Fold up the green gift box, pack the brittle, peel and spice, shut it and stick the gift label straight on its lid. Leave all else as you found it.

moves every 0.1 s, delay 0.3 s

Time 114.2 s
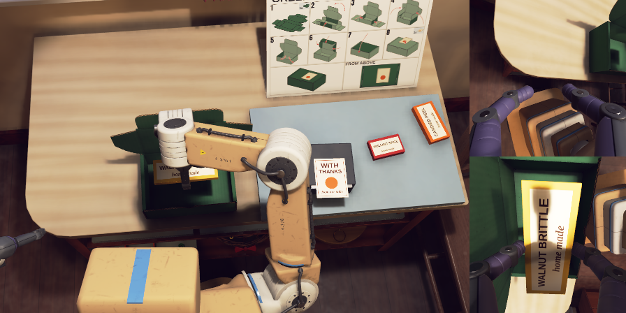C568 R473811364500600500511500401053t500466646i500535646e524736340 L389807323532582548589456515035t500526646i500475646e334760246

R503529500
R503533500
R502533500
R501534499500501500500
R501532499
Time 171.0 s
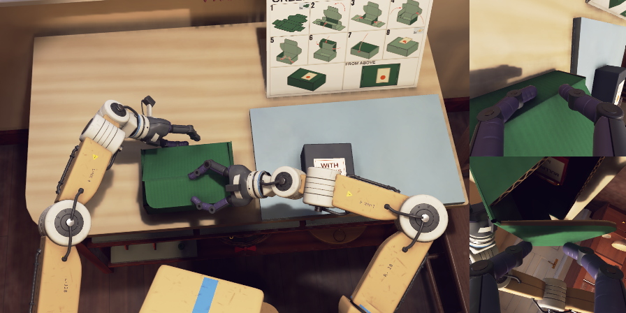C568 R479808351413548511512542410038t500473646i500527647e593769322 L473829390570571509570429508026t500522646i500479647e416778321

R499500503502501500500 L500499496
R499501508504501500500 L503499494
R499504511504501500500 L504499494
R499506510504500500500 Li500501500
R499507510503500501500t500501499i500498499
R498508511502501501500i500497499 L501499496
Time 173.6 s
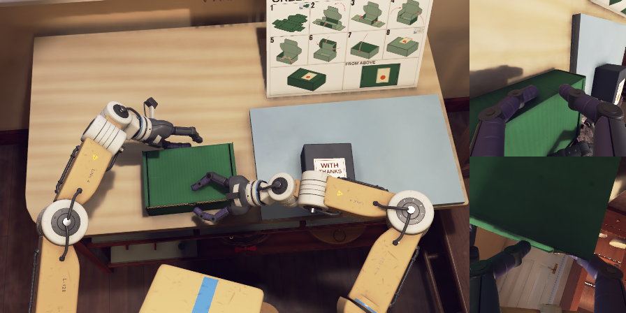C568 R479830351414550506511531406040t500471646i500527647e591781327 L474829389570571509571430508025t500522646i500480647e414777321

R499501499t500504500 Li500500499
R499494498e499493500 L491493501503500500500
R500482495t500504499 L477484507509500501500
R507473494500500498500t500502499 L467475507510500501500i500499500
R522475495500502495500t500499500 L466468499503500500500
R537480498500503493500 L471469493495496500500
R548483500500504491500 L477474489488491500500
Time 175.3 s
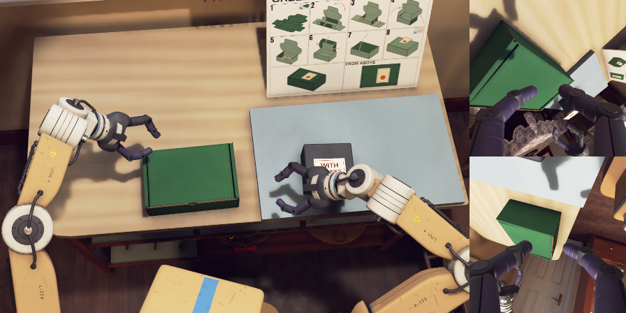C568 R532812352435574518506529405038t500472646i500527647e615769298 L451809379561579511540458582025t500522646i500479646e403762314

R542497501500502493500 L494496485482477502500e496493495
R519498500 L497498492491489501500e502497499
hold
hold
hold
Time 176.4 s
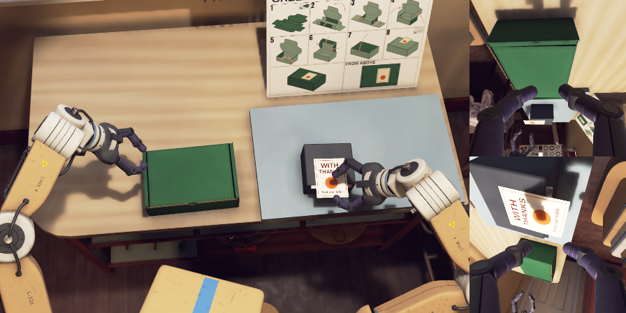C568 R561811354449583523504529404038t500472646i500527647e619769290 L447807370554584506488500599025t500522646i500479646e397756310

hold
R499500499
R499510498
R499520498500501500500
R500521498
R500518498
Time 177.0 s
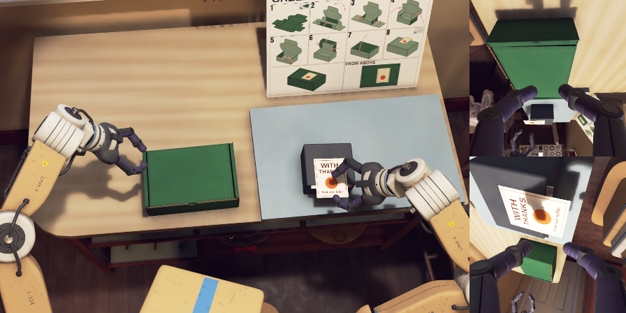C568 R561811354449583523504529404038t500472646i500527647e619769290 L447807370554584506488500599025t500522646i500479646e397756310

R499513499
R499509499
hold
R499500499
R499499499
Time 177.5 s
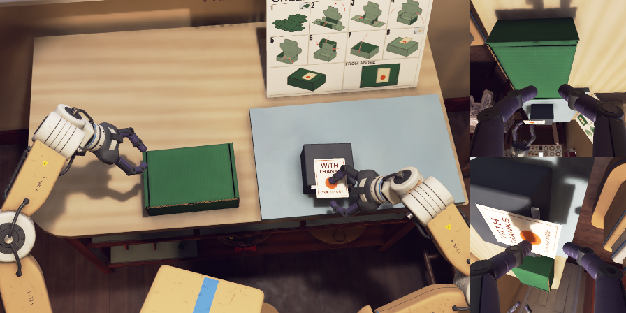C568 R561822354449583523503529404038t500472646i500527647e621775289 L447807370554584506488500599025t500522646i500479646e397756310

hold
Rt500505500i500494500
hold
Rt500505500i500494500
R499499499t500506500i500494500
Rt500506500i500494500
Rt500507500i500494500
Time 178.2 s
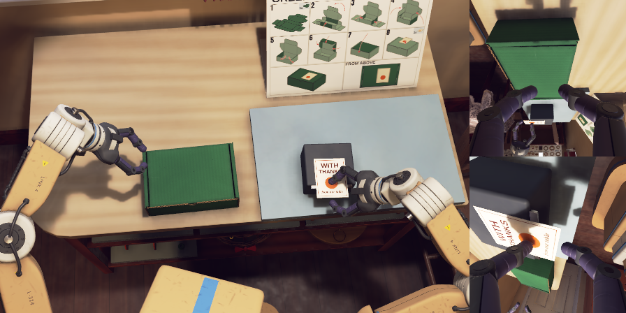C568 R561822354449583524503529404033t500474646i500523647e621776289 L447807370554584506488500599025t500522646i500479646e397756310

Rt500507499i500494500
Rt500508499i500494500
Rt500508499i500494500
Rt500508499i500494500
Rt500509499i500494500
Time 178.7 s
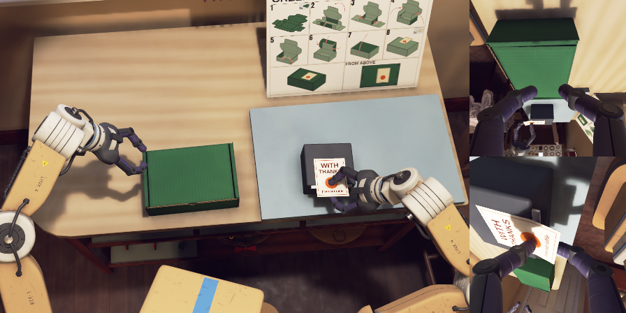C568 R561822354449583524503530405021t500477647i500515647e621776289 L447807370554584506488500599025t500522646i500479646e397756310

Ri500494499
Rt500510498
Rt500510498
Rt500506498i500499500
Rt500509496i500494497
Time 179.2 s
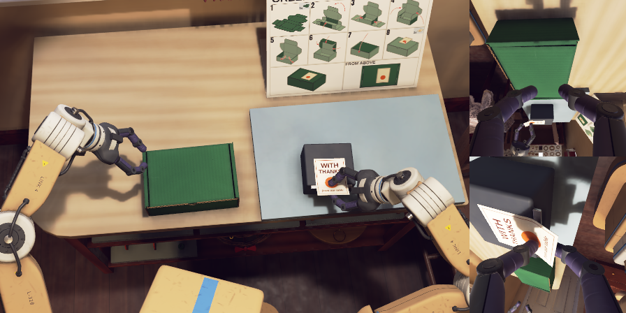C568 R561822354449582524503530405010t500480648i500506647e621776289 L447807370554584506488500599025t500522646i500479646e397756310

Rt500513494i500488494
Rt500516494i500485493
Ri500488494
Ri500490495
R500501497i500491495
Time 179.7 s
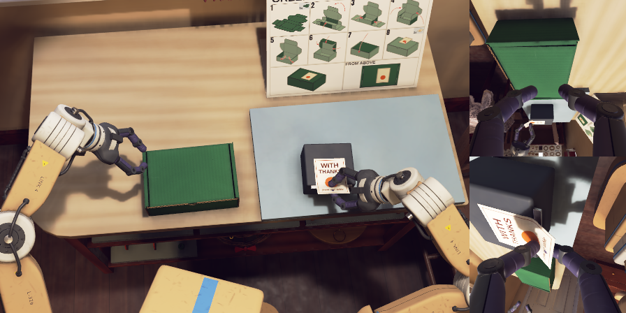C568 R561822354449582524503530405002t500483647i500502645e621776289 L447807370554584506488500599025t500522646i500479646e397756310

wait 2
R500501497
R500500498
R500499498
R500498498
R500497498
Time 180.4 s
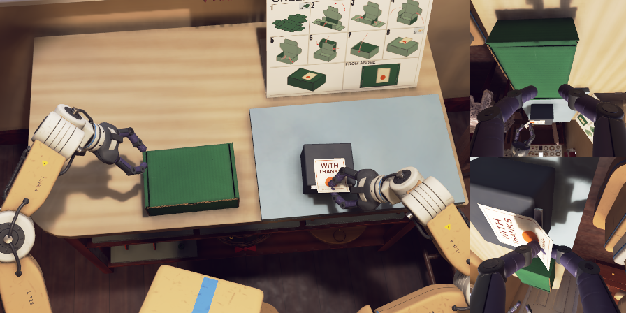C568 R561821354449582524503530405000t500484647i500500645e621776289 L447807370554584506488500599025t500522646i500479646e397756310

R500496499
R499495499
R499495498
R499495498
R500495499
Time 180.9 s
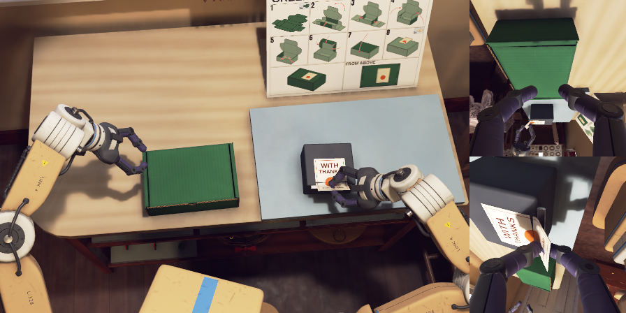C568 R561821355449583524503529404000t500486646i500500645e621775290 L447807370554584506488500599025t500522646i500479646e397756310

R499495500t500507497i500494497
R499494501t500504498i500498499
R499489505
R499485508
R499483510
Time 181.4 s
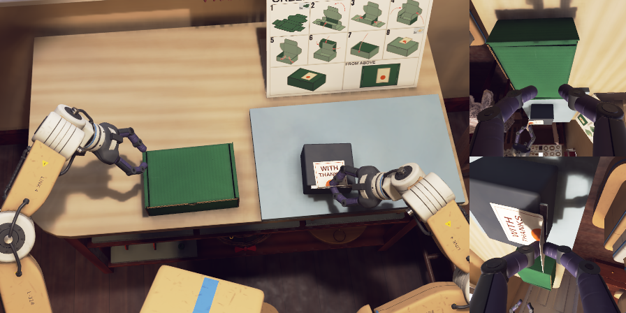C568 R561819355449583523503529404000t500488646i500500644e620774290 L447807370554584506488500599025t500522646i500479646e397756310

R499482512
R498482512e489483509
R498483512
R499482512501500500500
R499482511
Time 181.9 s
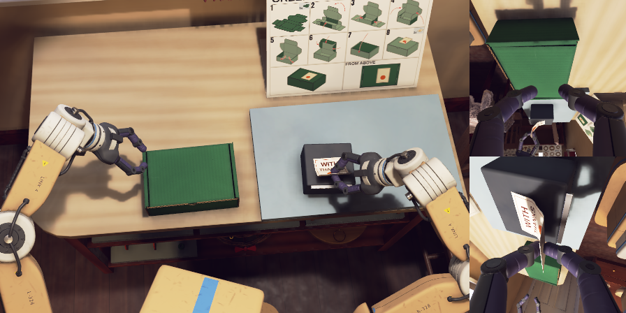C568 R561811361449583523503529404000t500488646i500501645e616768294 L447807370554584506488500599025t500522646i500479646e397756310

R499482510
R499481508
R499480507
R499479505
R498479502
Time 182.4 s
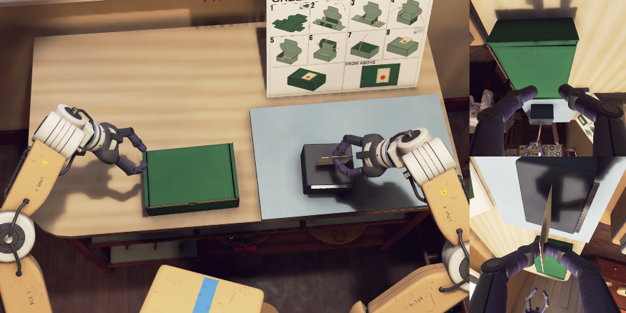C568 R561802368449583523504529404000t500488646i500501645e610760299 L447807370554584506488500599025t500522646i500479646e397756310

R498480499e487484501
R499487498
hold
hold
R499499499
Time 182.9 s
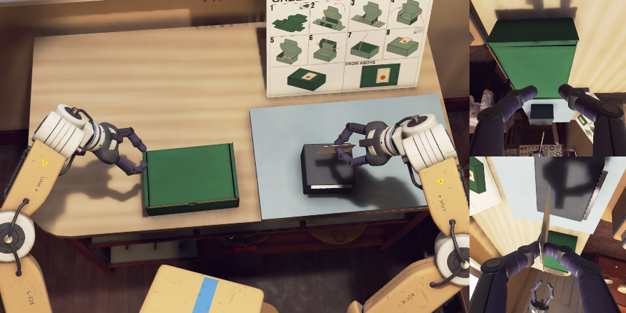C568 R560792370449583524503529404000t500488646i500501645e603752301 L447807370554584506488500599025t500522646i500479646e397756310

R495499499
R476498499502499500500
R456498499505498500500
R448500499506498500500i500495498
R447501498505499501500t500505498i500494497
R446503498504499502500t500507498i500492497
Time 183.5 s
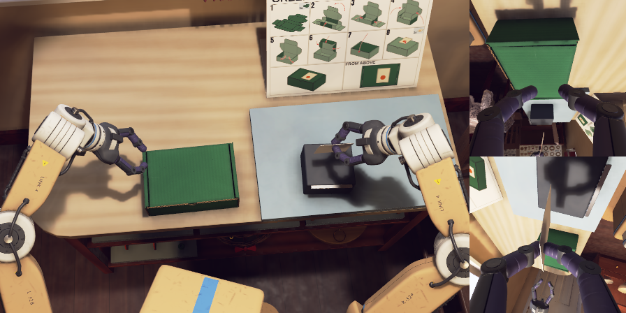C568 R556791370449582524504530405000t500488646i500501645e603751301 L447807370554584506488500599025t500522646i500479646e397756310

R446505499505498501500t500508497i500491496e485498515
R446506499505498501500t500509496i500489495
R446506498505499501500t500510496i500488494
R445507498504499501500
R445507499504498501500i500488494
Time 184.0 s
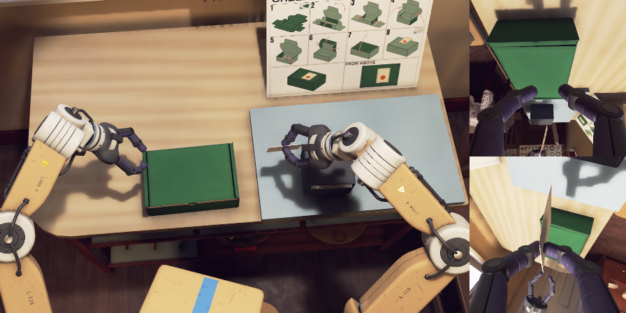C568 R528793370448580530507539408000t500488646i500501645e598752307 L447807370554584506488500599025t500522646i500479646e397756310

R446506499505498501500
R446505499505499501500e463495516
R446503499504499501500e459494514
R450501499504499501500e460497513
R468500499e474500508
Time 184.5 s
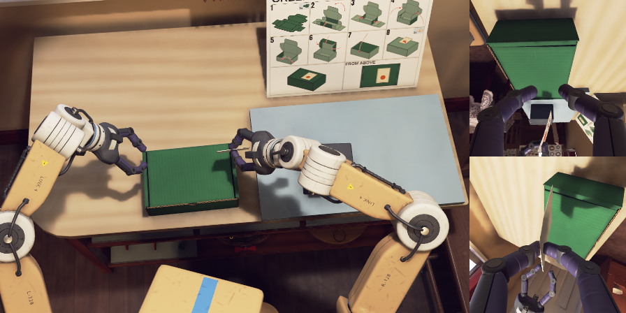C568 R499798369447577534509546412000t500488646i500500645e583750317 L447807370554584506488500599025t500522646i500479646e397756310

R490499499
Rt500508497i500490495
Rt500505498i500494498
Rt500503498i500496498
hold
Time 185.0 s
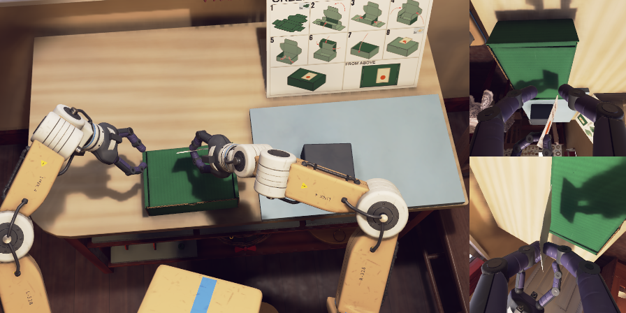C568 R479799369446575537510550414000t500488646i500500645e568748321 L447807370554584506488501599025t500522646i500479646e397756310

R501500499
hold
R501499499
hold
hold
